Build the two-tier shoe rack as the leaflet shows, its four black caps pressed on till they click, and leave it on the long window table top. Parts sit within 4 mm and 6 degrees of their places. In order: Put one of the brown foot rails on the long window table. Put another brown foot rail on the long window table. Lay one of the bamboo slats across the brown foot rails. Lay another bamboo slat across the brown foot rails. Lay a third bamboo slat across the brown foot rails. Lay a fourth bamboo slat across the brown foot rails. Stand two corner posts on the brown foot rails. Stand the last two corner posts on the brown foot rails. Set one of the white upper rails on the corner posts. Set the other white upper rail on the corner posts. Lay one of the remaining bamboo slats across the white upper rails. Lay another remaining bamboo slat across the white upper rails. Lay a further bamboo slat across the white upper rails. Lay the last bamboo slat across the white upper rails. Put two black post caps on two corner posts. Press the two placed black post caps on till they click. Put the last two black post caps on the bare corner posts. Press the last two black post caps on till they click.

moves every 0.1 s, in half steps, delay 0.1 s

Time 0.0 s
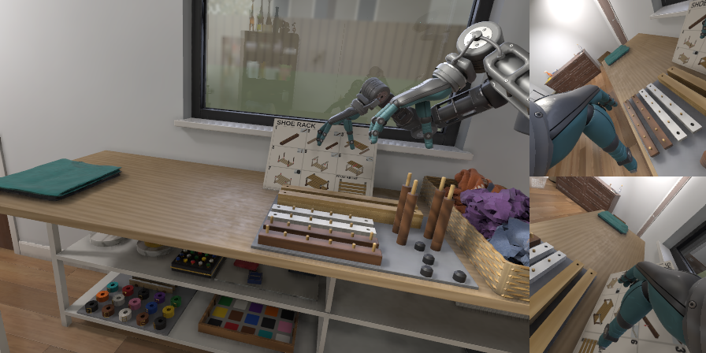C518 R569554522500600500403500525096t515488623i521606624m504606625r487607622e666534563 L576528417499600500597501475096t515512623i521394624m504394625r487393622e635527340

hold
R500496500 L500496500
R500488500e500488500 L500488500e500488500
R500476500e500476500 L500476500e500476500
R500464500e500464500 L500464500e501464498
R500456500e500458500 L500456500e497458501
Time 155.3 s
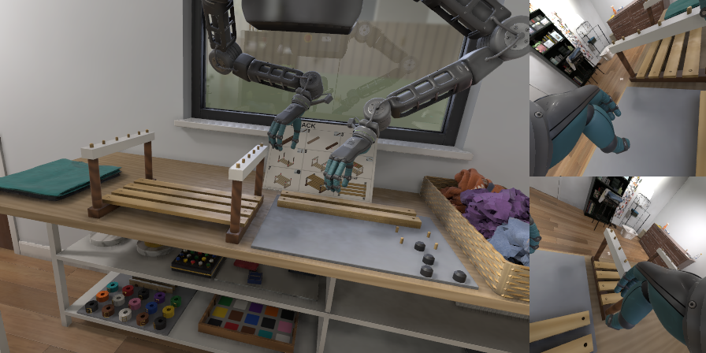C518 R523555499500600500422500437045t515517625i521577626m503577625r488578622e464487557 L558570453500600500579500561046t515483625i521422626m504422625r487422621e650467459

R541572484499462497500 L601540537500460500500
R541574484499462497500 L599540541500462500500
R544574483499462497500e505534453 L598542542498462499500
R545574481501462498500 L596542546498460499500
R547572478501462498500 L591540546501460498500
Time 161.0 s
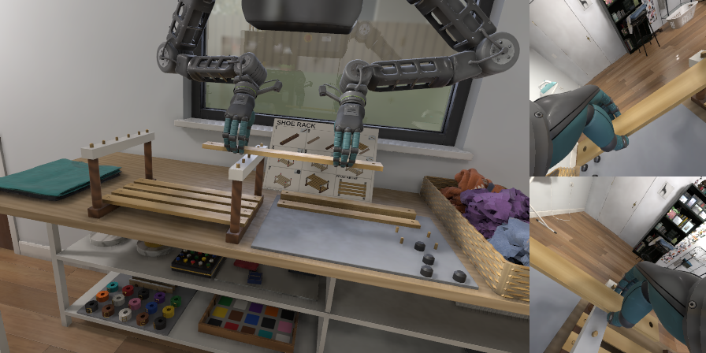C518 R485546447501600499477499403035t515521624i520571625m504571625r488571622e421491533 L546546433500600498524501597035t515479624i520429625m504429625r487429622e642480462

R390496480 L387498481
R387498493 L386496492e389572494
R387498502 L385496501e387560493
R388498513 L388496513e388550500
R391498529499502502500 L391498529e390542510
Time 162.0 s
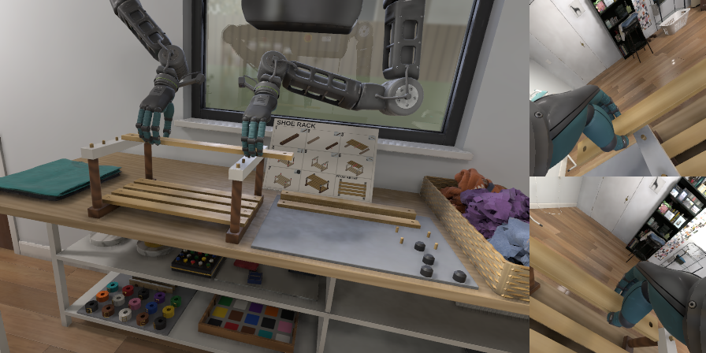C518 R431545456500600498476498403035t515521624i520571625m504571625r488571622e381436519 L492545441500600498524502597035t515479624i520430625m504429625r487429622e590508465

R484498612e496454466 L485500615e477502554
R489498615 L489498615e483500557
R492500614 L494498615e485498556
R494500615e502498513 L495498613e484496555
R494498615e502504522 L495500613e481494556
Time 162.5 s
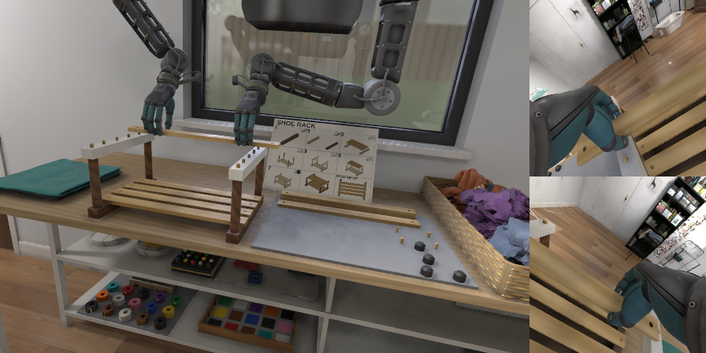C518 R426545484500600498476498403035t514521624i520571625m504571625r488571622e379424508 L487544469500600498524502597035t515479624i520429625m504429625r487429622e583508479

R482500604e503502520 L483500602e475490566
R465500584e501496507 L465500584e467484580
R457508554 L457506554e467480577
R463518525 L465518526t501477494i500512497m500505499r501504499e474484552
R478522506 L480522507
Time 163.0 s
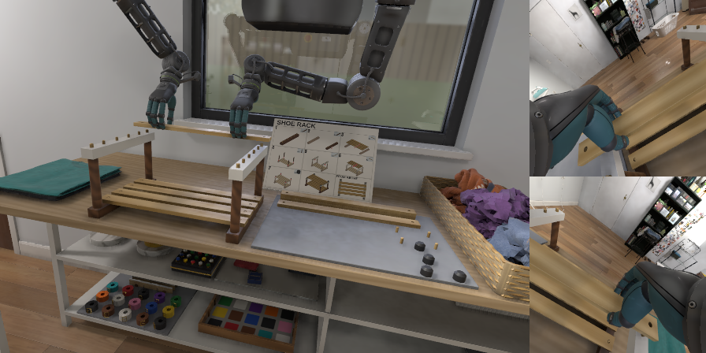C518 R420545507500600498476498403035t514521624i520571625m504571625r488571622e379424511 L481545493500600499524501597035t515479624i520429625m504429625r487429622e576505496

hold
hold
R500500500 L501500498
hold
hold
hold
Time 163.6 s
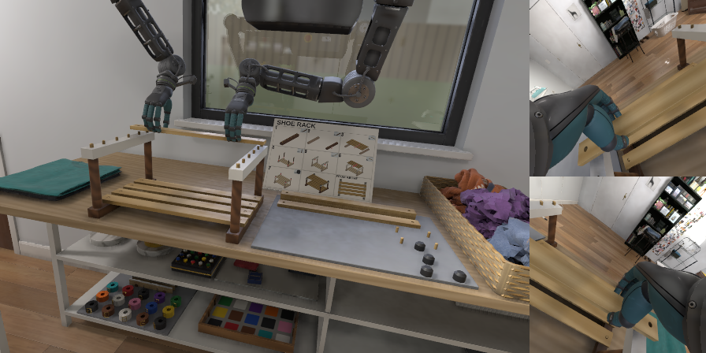C518 R417548508500600498476498403035t515521624i520571625m504571625r488571622e379425512 L478548493500600499523501597035t515479624i521429625m504429625r488429622e574504499

R499502502 L498502499
R499506502t503523494r499497499 L498506499
R499510502 L499508497
R500510500 L501510498
R500510500 L500510500
R498510499 L500510500
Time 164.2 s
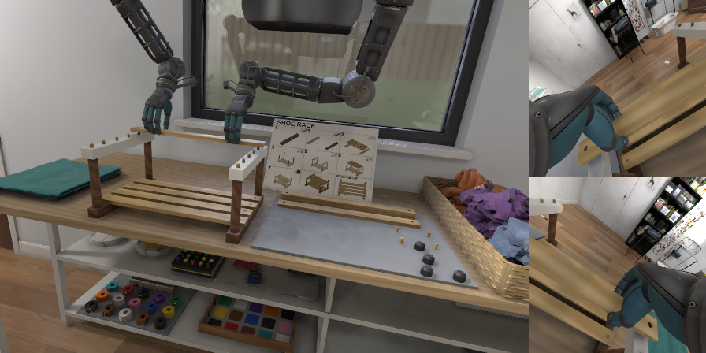C518 R417550508500600498476498403035t515521624i520571625m504571625r487571621e379426514 L478550493500600499524501597035t515479624i521429625m504429625r488429622e574504498

R498510499 L500510500
R500510500 L500510500
R500510500 L500510500
R500508500 L500508500
hold
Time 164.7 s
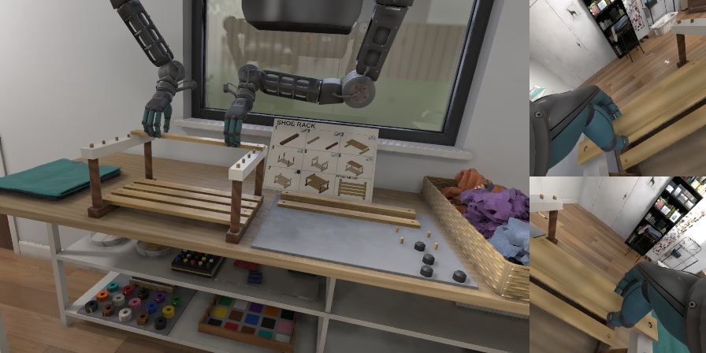C518 R417553508500600498476498403035t515521624i520571625m504571625r487571621e380428516 L478552493500600499524501597035t515479624i521429625m504429625r488429622e574504498

R500502500 L500502500
hold
hold
R500500500 L500500500
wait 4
Rt501522494i500488497r501497500
R500500500500500500500t500512498i500494499m500497499r500499500 Lt500488498i500506499m500503499r500502499
Rt501500500i500499500m500499500r499500500 Lt500501500i500501500m500501500r500501500
Rt500498500i500502500m500502500r500502500 Lt500502500i500498500m500498500r500498500
Rt500497500i500504500m500504500r500504500 Lt500504500i500496500m500496500r500496500
Lt500502500m500496500r500496500
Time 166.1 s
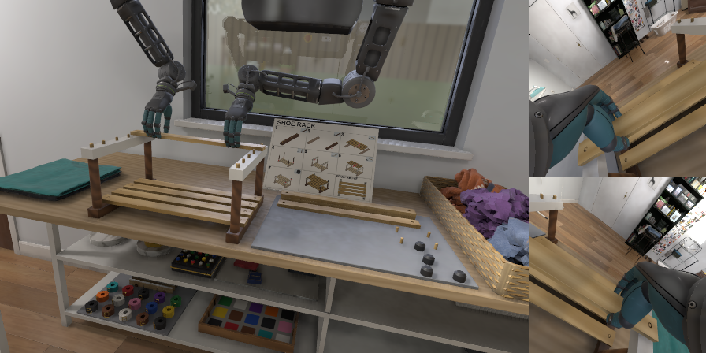C518 R417553508500600498476498403039t515519625i521573625m504573625r487573622e380428516 L478553493500600499523501597039t515482625i521428626m504428625r488428622e574504498

Ri500501500m500501500 Li500497500r500497500
Ri500501500m500501500
Lt500499500r500499500
R507490499r501500500 L506490501
R521472500 L518472501
R548466499 L544466499
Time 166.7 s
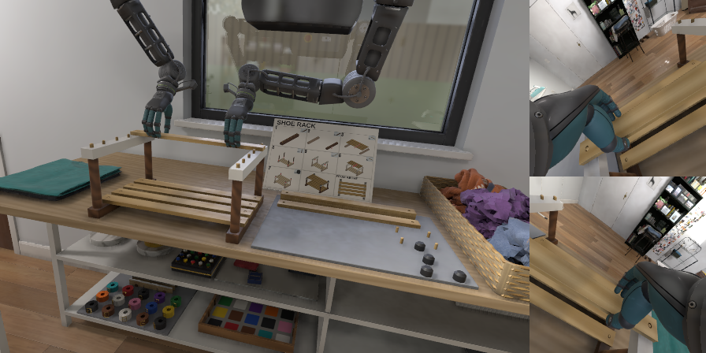C518 R418551508500600498476498403043t515517625i521575625m504576625r487576622e380428516 L479551493500600499523501597043t515482625i521424626m504424625r487424622e574504498

R583476498 L574476498
R611490497 L601490499
R620498498 L611496497e605496480
R618500497 L609502496e606490474
R618500497 L608512495500500500500e602482472
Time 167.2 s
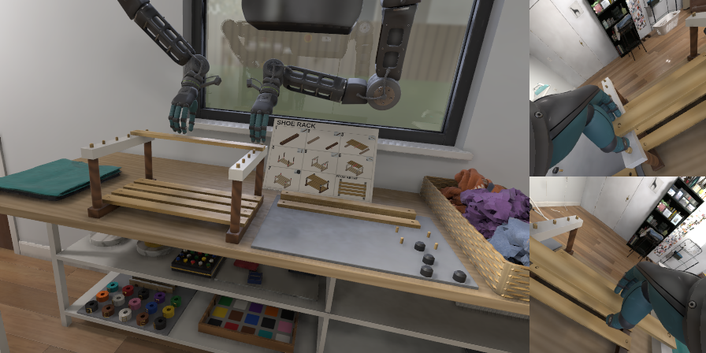C518 R441547508500600498476498403043t515517625i521576625m504576625r488576622e382435523 L500547493500600499524501597043t515482625i521424626m504424625r487424622e593504497

R618500497 L606524499e600476473
R618500497 L604536498e593472471
R618500497 L601542499e588468469
R618500497 L599544498e582462467
R618500497 L599544498e576458466
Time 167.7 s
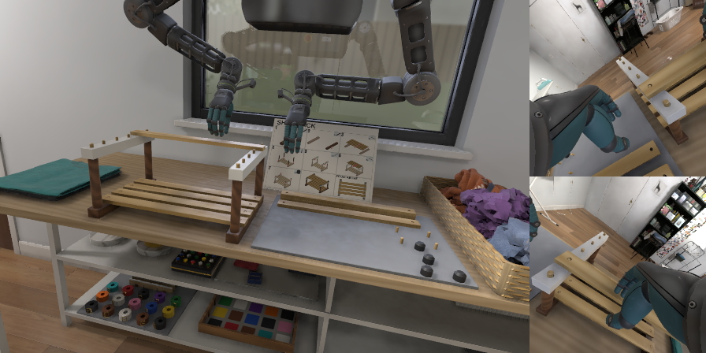C518 R472547507500600498476498403043t515517625i521576625m504576625r488576622e395455543 L527554492499600499524501597043t515482625i521424626m504424625r487424622e618498489

R617502496 L600544496e570458468
R618502497 L602544497e566456468
R617500496 L602544497e560456469
R617504496 L602542497e552454472
R614514496 L599542498e547456473
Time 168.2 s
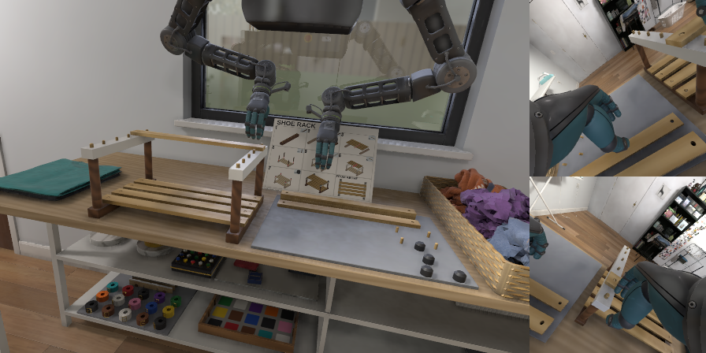C518 R502547506500600498476498403043t515517625i521576625m504576625r488576622e420473556 L553565492499600499524501597043t515482625i521424626m504424625r487424622e636487481

R606534499 L599542498e539458476
R592562498 L599544498e533462477
R579582498 L600544496e529464480
R573590497 L602544497e526468482
R570592497 L601542499
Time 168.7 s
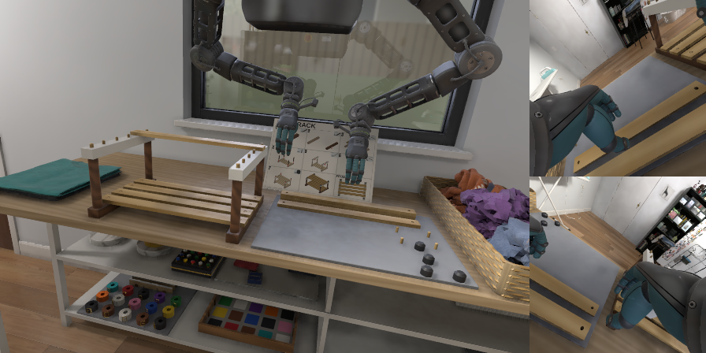C518 R528563506500600498476498403043t515517625i521576625m504576625r488576622e450487556 L581578491499600499524502597043t515482625i521424626m504424625r487424622e647475474

R572592498 L601542499500498500500
R569592499 L597540498
R566588500 L591538496
R556574499 L575532496
R541554500 L558526498
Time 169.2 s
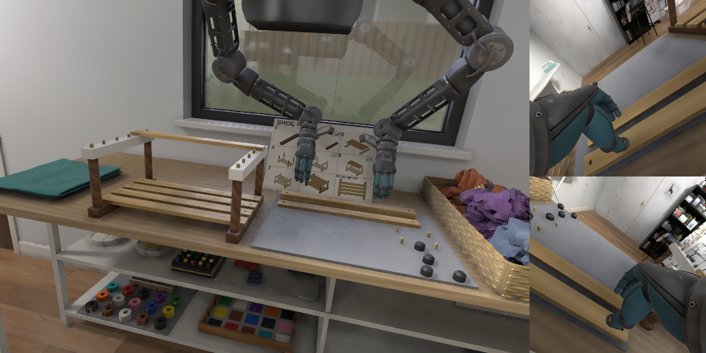C518 R544584505500600498476498403043t515517625i521576625m504576625r488576622e468494548 L603587491499600499523502597043t515482625i521424626m504424625r487424622e649471473

R522532501 L534516500
R508514502
hold
hold
R500500500
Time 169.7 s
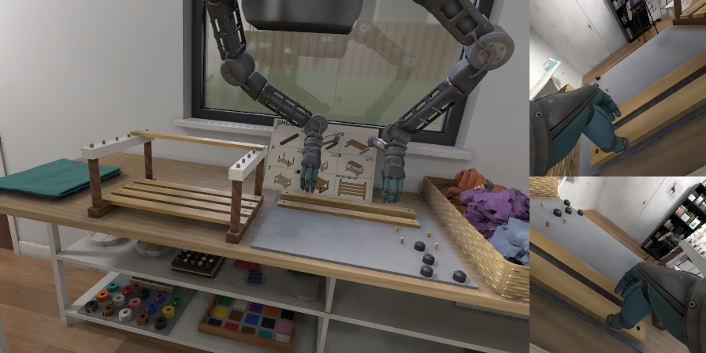C518 R549590505500600498476498403043t515517625i521576625m504576625r488576622e476496542 L609590491499600499523501597043t515482625i521424626m504424625r487424622e650471473

R500512500t500498500i500502500m500502500r500503500 L500510500t500502500i500498500m500498500r500498500
R500532500 L500530500500502500500
R500544500503498499500r500502500 L499544497
R501544498e514518462 L499546497
R498532499500500500500e509516464 L500534500
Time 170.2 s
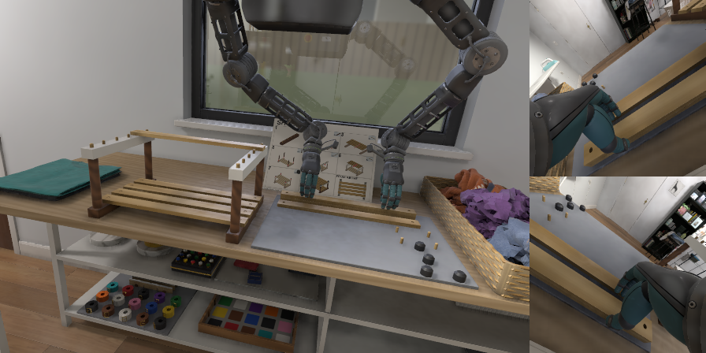C518 R549596505500600499477499403047t515516625i521577625m504578625r488578622e479497540 L609596491499600499524502597046t515484625i521422626m504422625r487422622e647474474

R499516497 L500516500
hold
hold
hold
Rt500506500i500495500m500495500r500495500 Lt500494500i500505500m500505500r500505500
hold
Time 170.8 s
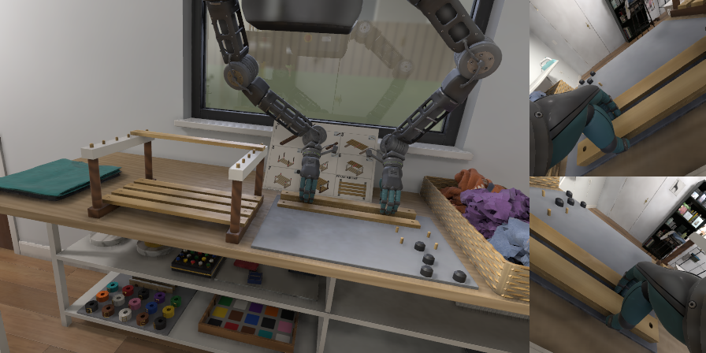C518 R549599505500600499477499403046t515516625i521577625m504578625r488578622e480499535 L609599491499600499524501597046t515484625i521422626m504423625r487422622e645477475

Rt500506500i500495500m500495500r500495500 Lt500494500i500506500m500505500r500505500
Rt500505500i500495500m500495500r500495500 Lt500495500i500506500m500505500r500505500
Rt500501500i501500500m501500500r500494500 Lt500496499i500503499m500501499r500506500
Rt501509498i500497499m500499499r500498500 Lt501487497i500506498m500502499r500502500
Rt502518496i500493498m500497499r500498499 Lt502478494i500509497m500504498r500503499
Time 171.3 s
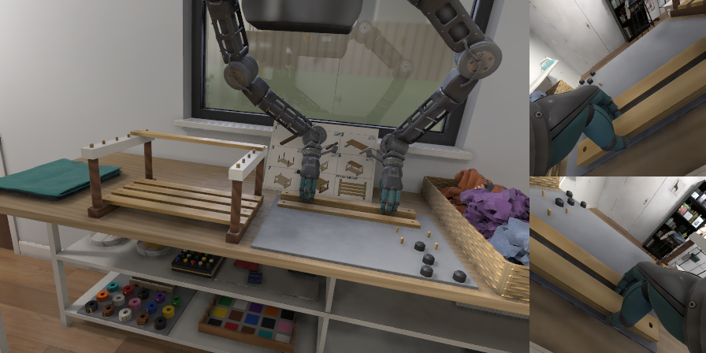C518 R549599505500600499477499403037t515520625i521572625m504573625r487571622e480499535 L609599491499600499524501597036t515480625i521429625m504428625r487429622e645477475

Rt502524494i499489498m500495499r500497499 Lt502477494i500510498m500505499
Rm500494499 Li500512498m500506499
R500500500i500488497m500493498
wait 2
R498486499 L498486499
R496460500 L496460500e519476483
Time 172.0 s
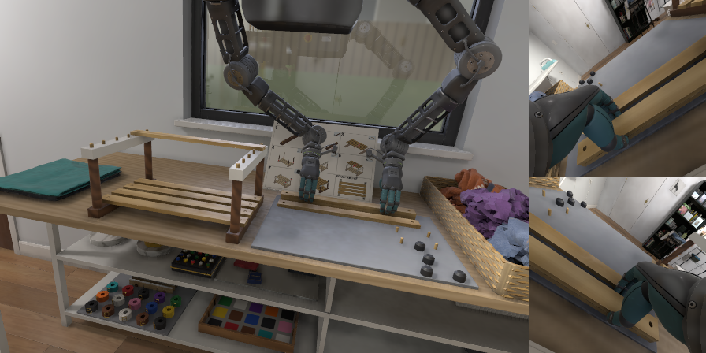C518 R549599505500600499477499403035t515522624i521571625m504572625r487572622e479499535 L609599491499600499525501597035t515478624i521429625m504428625r487428622e646476475

R490430501 L489430499
R480406498 L480406498
R474392497 L474392497
R470388493 L471388495
R469392478 L469394478
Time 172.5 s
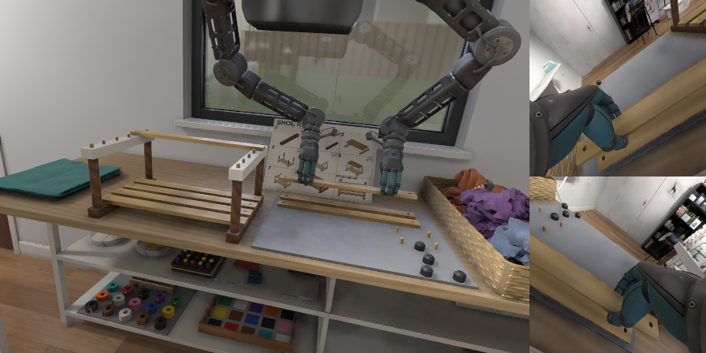C518 R545581505500600499477499403035t515522624i521571625m504572625r487572622e468496545 L605581490499600499524501597035t515478624i521429625m504428625r487428622e653466470

R463402455 L465402456
R461412435e458496506 L461412435
R459418425 L456418426
R449432422 L448432424
R435450423 L433452422
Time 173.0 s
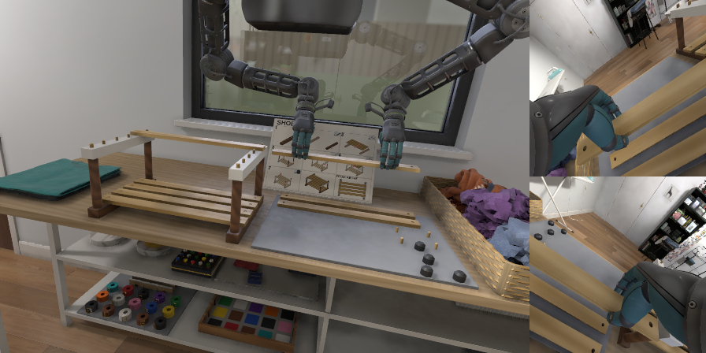C518 R536556493500600499477499403035t515522624i521571625m504572625r487572622e456493550 L596556478499600499524501597035t515478624i521429625m504428625r487428622e659449463

R420468422 L419470423
R412478424 L412480424
R410484423e439504473 L409484425
R411488426e437504470 L409488425
R408492427 L408490427e470570484
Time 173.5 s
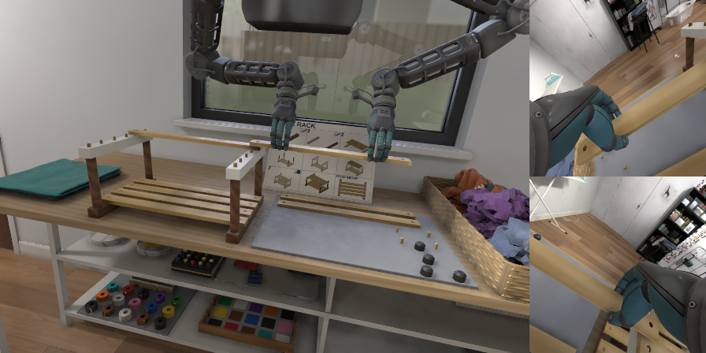C518 R516548473500600499477499403035t515522624i521571625m504572625r487572622e443493547 L577547459499600499524501597035t515478624i521429625m504428625r487428622e657452460

R407494428 L404494429
R404496429t501522494i499489498m501494499 L403496431
R403496435 L401496434
R400498441 L399496440
R396498445e422468468 L394498444e419586474
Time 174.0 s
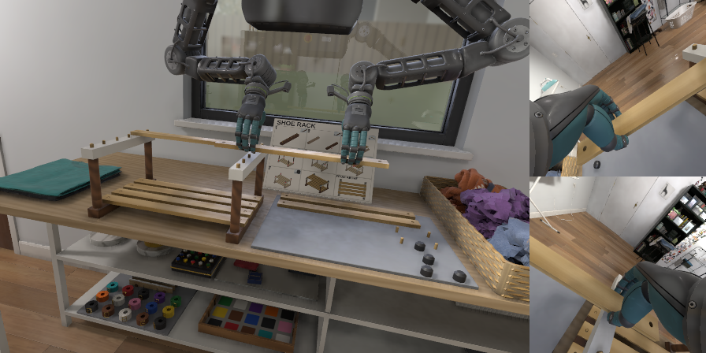C518 R492546455500600499477499403035t515522624i521572625m504572625r487572622e427492539 L553546440499600499524501597035t515478624i521429625m504428625r487428622e647472455

R392498452 L391498454e408582472
R390496460 L387496461e399578476
R386498474 L385496476e392574484
R384498486 L382496486e388566488
R383498502 L383498502e384558495
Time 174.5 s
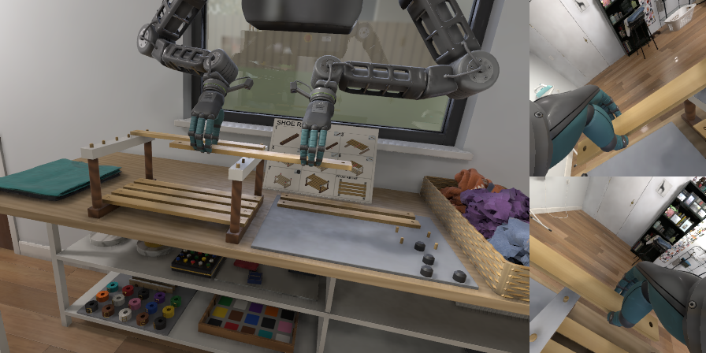C518 R464546444500600499477499403035t515522624i521572625m504572625r487572622e405479532 L525545429499600499524501597035t515478624i521429625m504428625r487428622e623493449

R385498519 L384498516e383548502
R393498537 L394496535e389538512
R406496551 L406496551e402530521
R421498564 L420498566e413524530
R434498578e455360395 L433498580e424518538
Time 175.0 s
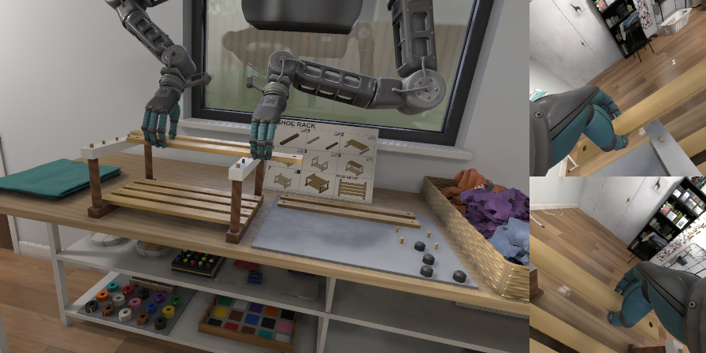C518 R436545450500600499477499403035t515522624i521572625m504572625r487572622e385447526 L497545434499600499524501597035t515478624i521429625m504428625r487428622e594504451

R444498590e475386400 L443496592e434514546
R456496606 L457498607e446512552
R469498615 L471500614e457510557
R483498618 L486500618e467506560
R487498614e501492510 L487498614e475504575
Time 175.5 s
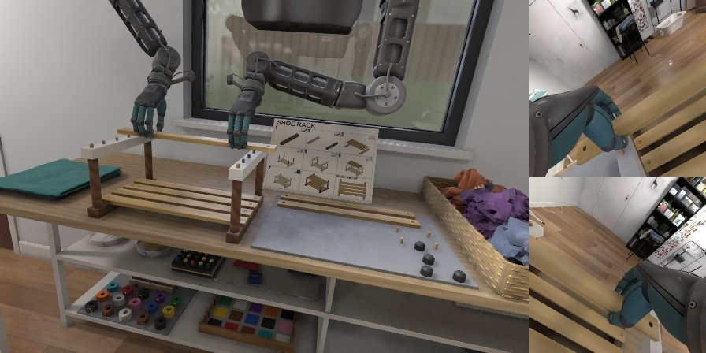C518 R423545473501600499477499403035t515522624i521572625m504572625r487572622e379421505 L484544458499600499524501597035t515478624i521429625m504428625r487428622e578508462

R475500596 L476500594e471500582
R462504568 L462502568e468496578
R461514533 L459512532e472494562
R471522511 L471522511e485494544
R486518501 L487518499e495496522
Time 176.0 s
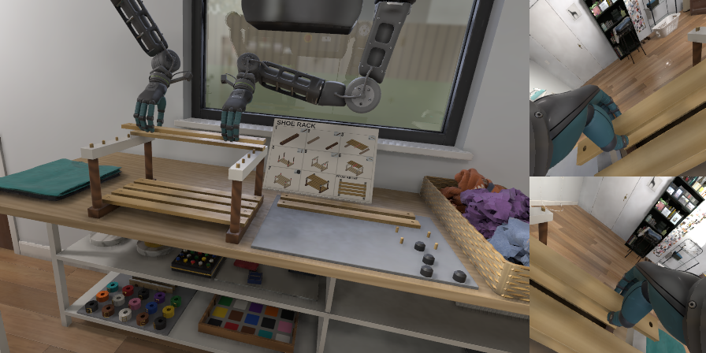C518 R416546494500600498477498403035t515522624i521572625m504572625r487572622e379420506 L476545479499600499524501597035t515478624i521429625m504428625r487428622e571508481

hold
hold
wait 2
L500502500
R500502500 L502504501
R502504501 L502508501
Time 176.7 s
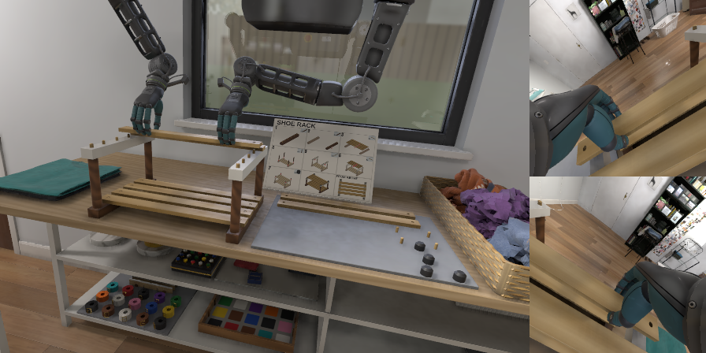C518 R414548494500600499477499403035t515522624i521572625m504572625r487572622e379421507 L475548479499600499524501597035t515478624i521429625m504428625r487428622e570507483

R502508501 L502510501
R500510500 L500512500
R500510500m500493497r501495499 L500510500
R500510500 L500510500t501479495i499512497m501506498r501504499
R500510500 L500510500
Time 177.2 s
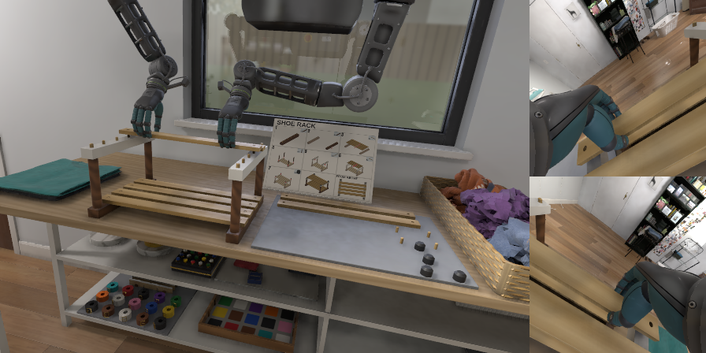C518 R414550494500600499477499403035t515522624i521572625m504572625r487572622e379423509 L475550479499600499524501597035t515478624i521429625m504428625r487428622e570507483

R500512500 L500512500
R500510500 L500512500
R500510500 L500510500
hold
L500502500
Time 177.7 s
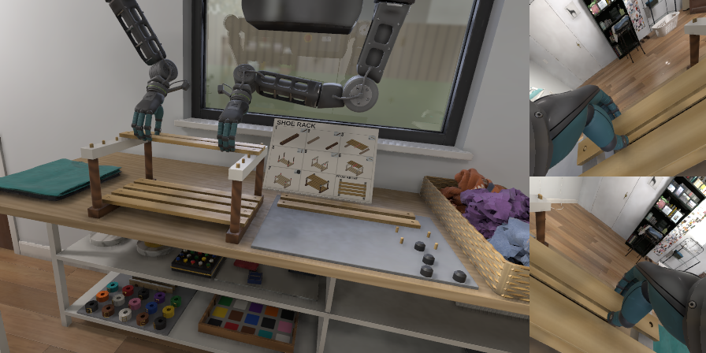C518 R414553494500600499477499403035t515522624i521572625m504572625r488572622e379425511 L475553479499600499524501597035t515478624i521429625m504428625r488428622e571507483

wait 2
R500500500t501515497i500492499m500495499r500497499 L500502500t501485497i499508498m500504499r500503499
Rt500504500i500498500m500499500r500499500 Lt500495500i500502500m500501500r500501500
Rt500499500i500501500m500501500r500501500 Lt500501500i500499500m500499500r500498500
Rt500497500i500504500m500504500r500504500 Lt500503500i500496500m500496500r500496500
Lr500496500
Rm500502500
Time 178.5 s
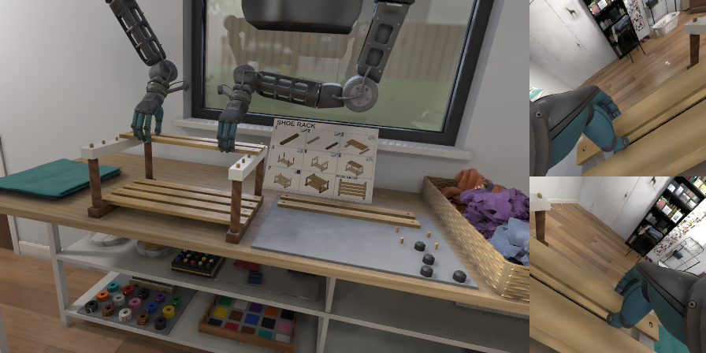C518 R414553494500600499477499403040t515519625i521574626m504575625r488574622e379425512 L475553479499600499524501597040t515481625i520426625m504426625r488426621e571507483

Rt500498500m500499500r500502500 Lt500502500
Rt500499500m500499500r500501500
R504496502 L502496501
R513478501m500501500 L506482501
R527464492 L516470500t500502500
R537470461 L538470498
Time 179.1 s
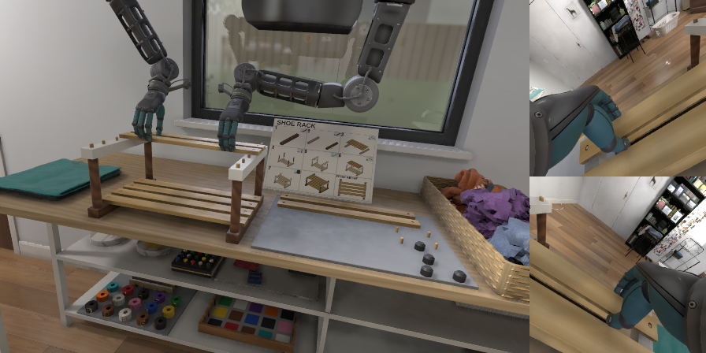C518 R416550494500600499477499403043t515518625i521576626m504575625r488577622e379424511 L476551479499600499524501597043t515483625i520425625m504424625r488424622e571507484

R542484427 L561480497t500500499
R538494402 L577488497t500499500e572504485
R529494393 L584492496e579500482
R529496388 L586496497e580496483
R539498391 L586502497i501499500
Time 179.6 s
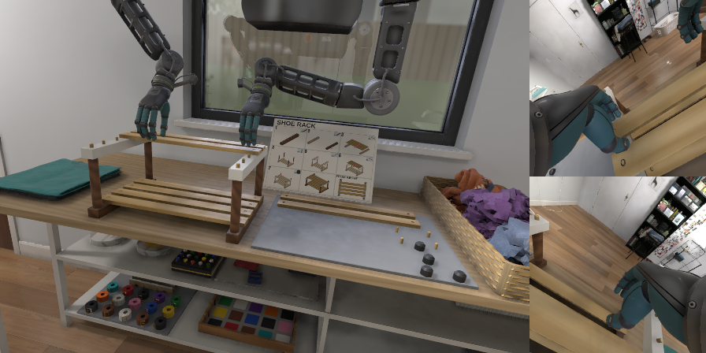C518 R425547473500600499477499403043t515518625i521576626m504576625r488577622e379424511 L493547479499600499524501597043t515483624i520425625m504424625r488424622e585508481

R551500398 L584510496
R564500409 L582518497
R579500423 L581526499
R593500439500500500500 L579532498e573476479
R606500458 L580536496e571474475
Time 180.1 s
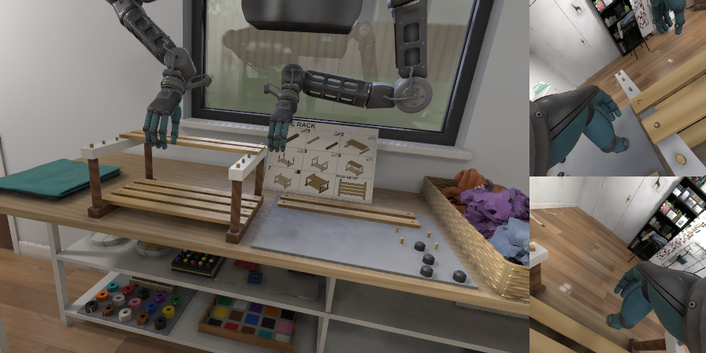C518 R441547450501600499476499403043t515518625i521576626m504576625r488577622e384448525 L514551478499600499524501597043t515483624i521424625m504424625r488424622e606504478

R611500472 L578536495e567470478
R613502489 L579536498501500498500e565466481
R614502501 L577536497e562464482
R614502513 L577536497e558464482
R613500519 L577536497
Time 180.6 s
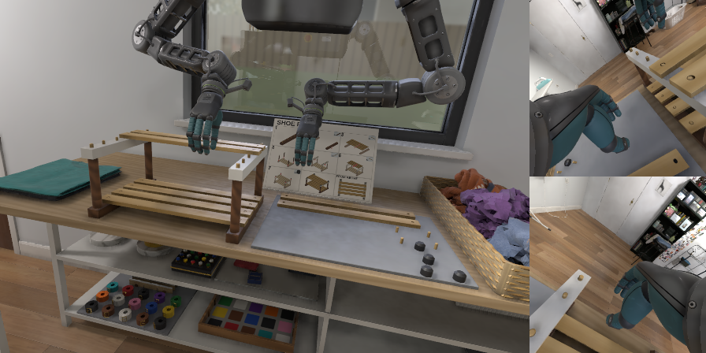C518 R469547446500600499476499403043t515518625i521576626m504576625r488577622e405479531 L534560477500600499524501597043t515483624i521424625m504424625r488424622e624496473

R611500527 L577536497
R608500532 L577536497
R607502538e584538514 L579536498
R604506543e577530513 L579536498
R598520550e572522514 L577534497
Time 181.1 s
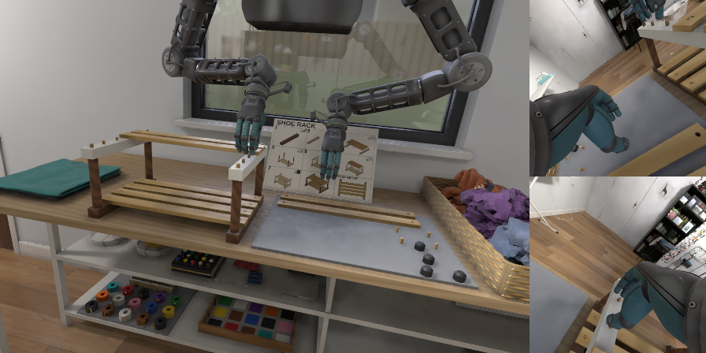C518 R497547454500600499476499403043t515518625i521576626m504576625r488577622e428494534 L554569477500600499524501597043t515483624i521424625m504424625r488424622e637486469

R590534556e566514518 L577534497
R577552559e553508516 L578536495
R568564563e545504513 L578536495
R561572563e542502511 L577536497
R563572564e545504509 L577534497
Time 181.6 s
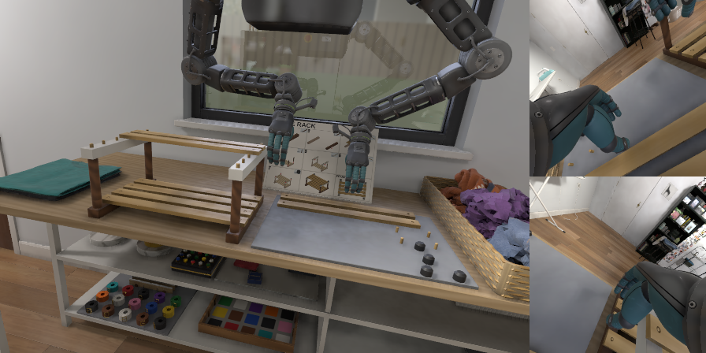C518 R518559468500600499476499403043t515518625i521576626m504576625r488577622e443498538 L574578476500600499524501597043t515483624i521424625m504424625r488424622e645477466

R563572564e547504505 L577534497
R561570563e552506501 L579534498
R560572561e557506497 L577536497
R562574557e562508491 L575534496
R559576542e568508480 L568530496
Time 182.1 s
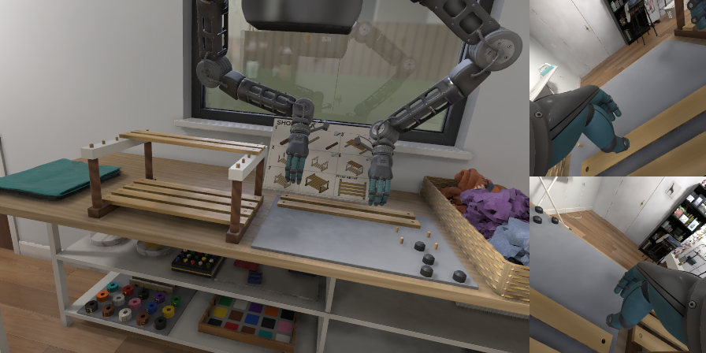C518 R534577484500600499476499403043t515518625i521576626m504576625r488577622e456499539 L593587475499600499524501597043t515483624i521424625m504424625r488424622e648472465

R554574527e567510473 L558526498
R540560511e557508472 L542520498
R526542503e540506477 L529512498
R512520500e520502488 L512506500
Re506502497
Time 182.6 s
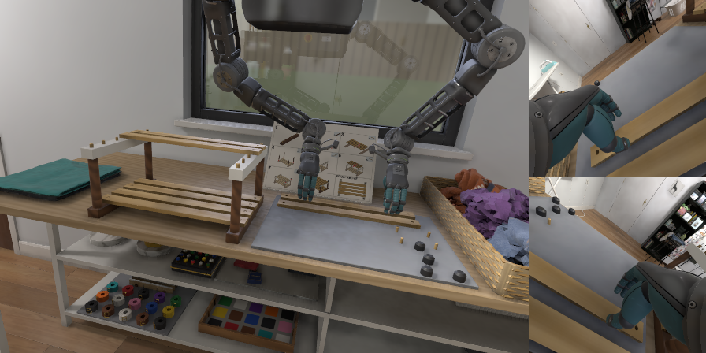C518 R545592489500600499476499403043t515518625i521576626m504576625r488577622e471501534 L605592475500600499524501597043t515483624i521424625m504424625r488424622e649470465

L497500501
hold
R500504500t500498500i500502500m500502500r500502500 L500504500t500502500i500498500m500498500r500497500
R500524500 L500522500
R499540497 L500540500r500498500
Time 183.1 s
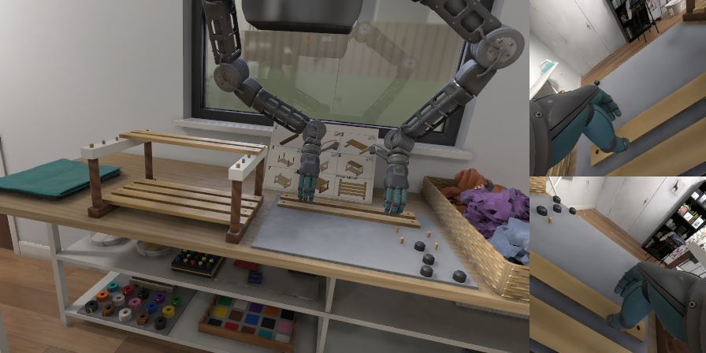C518 R545594489500600499476499403046t514516625i521577626m504577625r488578622e472501533 L605594475500600499524501597046t515484624i521422625m504423625r488422621e648472465

R499546497500502500500 L501546498m500499500
R500538500 L501538498499498502500
R502522501 L500522500
hold
Rt501500500
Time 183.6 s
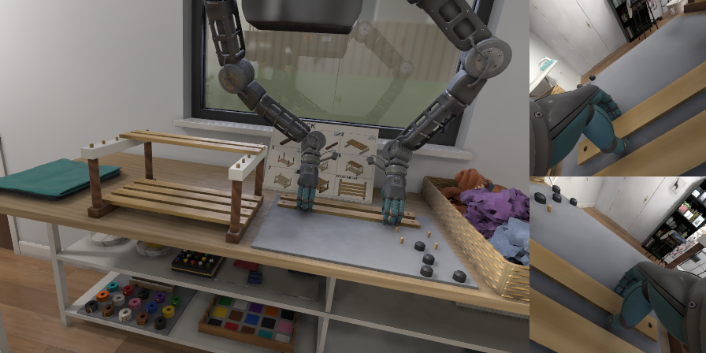C518 R545602489500600499476499403047t514516625i521577626m504578625r488578622e477502529 L605602475499600499524501597047t515484624i521422625m504422625r488422621e645477467

hold
Rt501506500i500495500m500495500r500495500 Lt501495500i500505500m500505500r500505500
hold
Ri500494500m500495500r500495500 Lt500495500i500505500m500505500r500505500
Rt500505500i500494500m500495500r500495500 Lt500495500i500505500m500505500r500505500
Rt501500500i500499500r500495500 Lm500505500r500505500
R498502499t501506499i500497499m500499500r500494500 Lt500499500i499500500m499500500r500505500
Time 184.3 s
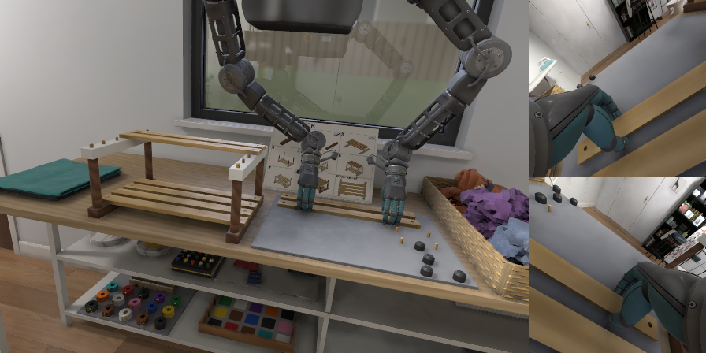C518 R545602489501600499476499403037t515519625i521572626m504572625r488572622e476502529 L605602475499600499524501597038t515481625i521428625m504428625r488428622e645477467

Rt501515497i500493498m500499499r500498499 Lt501490498i499503499m500501499r500501500
Rt502523494i500489497m500497498r500497499 Lt501481496i500508498m500503498r500502499
Rt502524494i500489497m500496498 Lt502477494i500511497m501506498r500503499
Ri500488497m500495499
Lt501478495i499512498m500507499
Ri499488497
R498494499 L500494500
R498474499 L497474501
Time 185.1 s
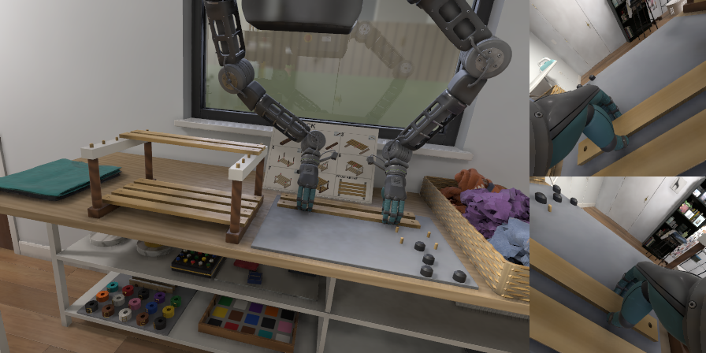C518 R545602489500600499476499403035t515521624i521570625m504571625r487571622e476502529 L605602475499600499524501597035t515479624i521430625m504429625r487429622e645477467

R495448497 L495448497
R486428481 L487428479e531450473
R476418457 L477418455
R469420433e451502510 L469420433
R467424423 L468426425
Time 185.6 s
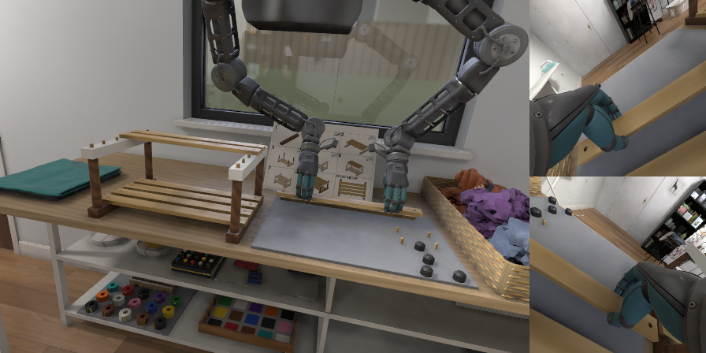C518 R542588485501600499476499403035t515521624i521570625m504571625r487571622e468501535 L602588470499600499524502597035t515479624i520430626m504429626r487429622e651468462

R466430417 L467432415
R465432414 L465434414
R465434414 L467434415
R467432415e483508477 L467432415
R466432417 L467432415
